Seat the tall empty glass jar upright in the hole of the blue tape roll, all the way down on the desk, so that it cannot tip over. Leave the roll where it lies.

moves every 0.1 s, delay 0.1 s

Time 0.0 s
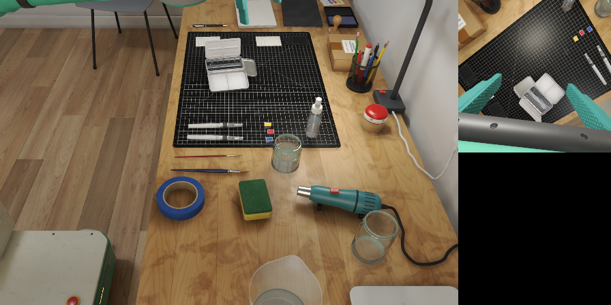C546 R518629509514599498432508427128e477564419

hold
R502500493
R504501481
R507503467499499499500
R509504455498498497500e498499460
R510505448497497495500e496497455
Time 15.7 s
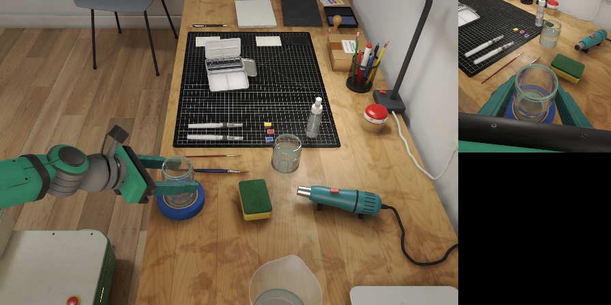C546 R473673399569557545554500416070e369579307

R500505500
R500506500
R500506500
R500505500
R500505500
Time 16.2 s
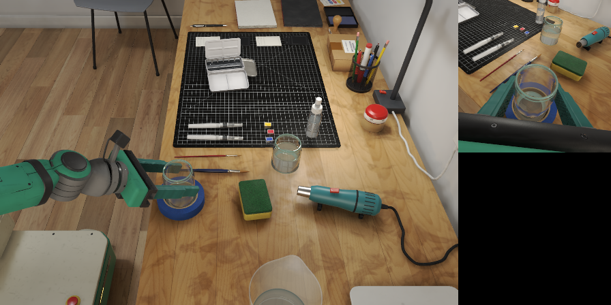C546 R473676399569557545554500416070e369582308

R499505500
R499505500
hold
R500500500
R500500499
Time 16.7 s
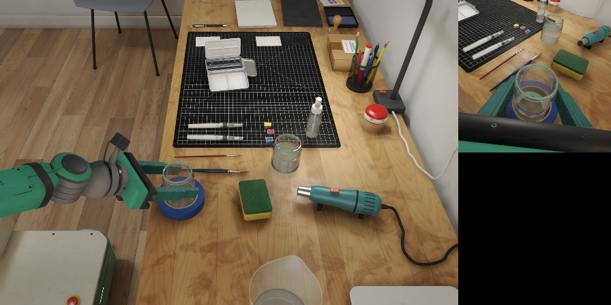C546 R473677399569557545554500416070e368583308

hold
hold
hold
hold
R501500500500500500540
R501500500500500500540
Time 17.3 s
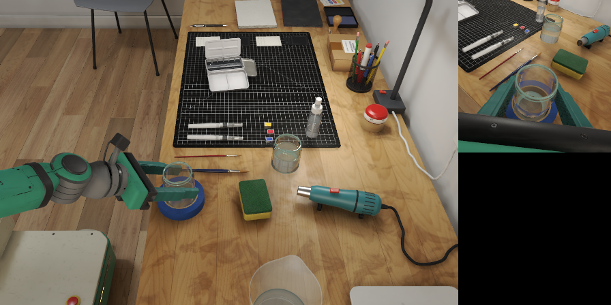C546 R473677399569557545554500416087e368583308

R500500501500500500540
hold
hold
hold
R499498499
R494492496
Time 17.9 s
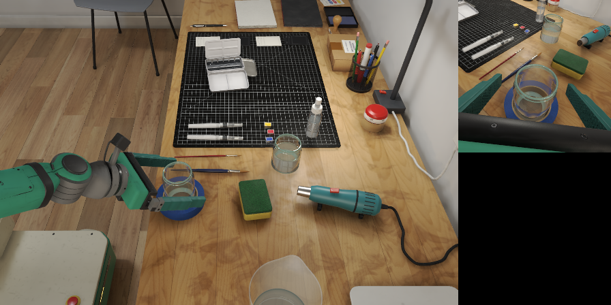C546 R473677399569557545554500416127e368583308

R489484492
R483475489498500502500
R478469486497500504500
R480467487497500505500
R483468489497500505500
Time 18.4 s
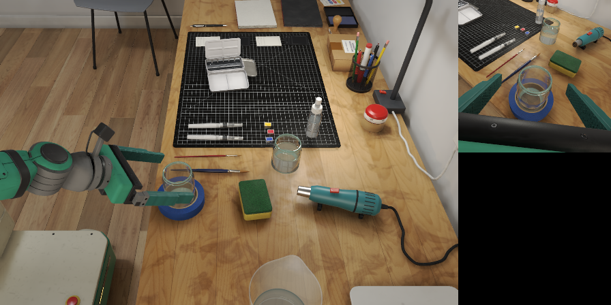C546 R464665393567561543554499416127e362561308

R489474493498500504500
R493482496499499502500
R497491498
R499497499500500500500
R499500500
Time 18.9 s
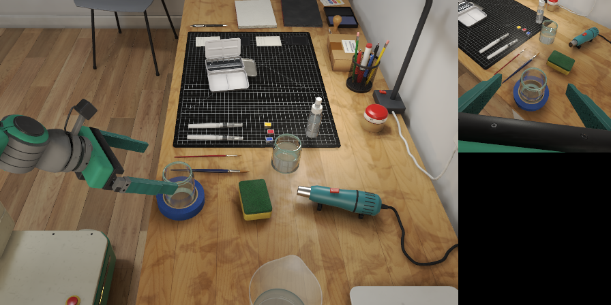C546 R460655391564565541554500416127e362546310

R499500500
hold
hold
hold
hold
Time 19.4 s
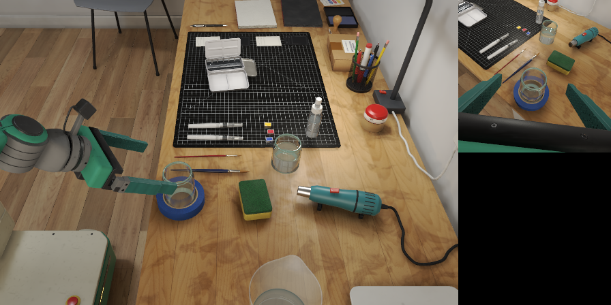C546 R460655391564565541554500416127e361546310

hold
hold
hold
hold
hold
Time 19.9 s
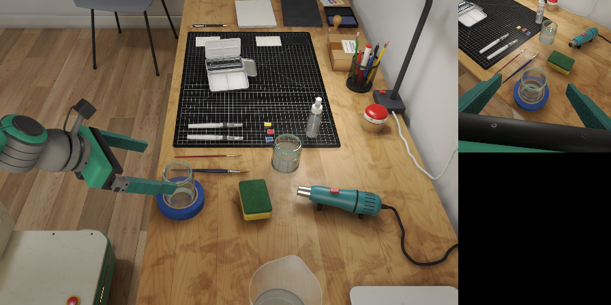C546 R460655391564565541554500416127e361546310

done
